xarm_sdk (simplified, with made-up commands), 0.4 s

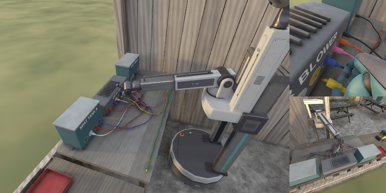R 809 43 43, 40 12 -91, -7 -98 -16, 0, tips 18 36 105, 19 58 103, 7 32 70, -8 28 64, -17 31 56. Base. Camera 410 1046 902, 15 -77 -62, -98 -21 2
arm.set_servo_cartesian([808.6, 43.5, 43.1, -169.9, -22.3, -8.2])
arm.set_gripper_position(0)
arm.move_thumb(18.0, 36.1, 105.4)
arm.move_index(19.1, 58.3, 103.5)
arm.move_middle(6.8, 32.5, 70.3)
arm.move_ring(-7.7, 28.4, 64.2)
arm.move_little(-16.8, 30.8, 56.3)
base.move(0.0, 0.0, 0.0)

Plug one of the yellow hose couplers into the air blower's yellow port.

arm.set_servo_cartesian([810.2, 43.1, 39.0, -169.9, -22.3, -8.1])
arm.move_thumb(19.1, 50.1, 93.4)
arm.move_index(21.1, 46.4, 97.5)
arm.move_middle(6.8, 31.5, 68.3)
arm.move_ring(-7.7, 28.4, 61.2)
arm.move_little(-16.8, 30.8, 54.3)
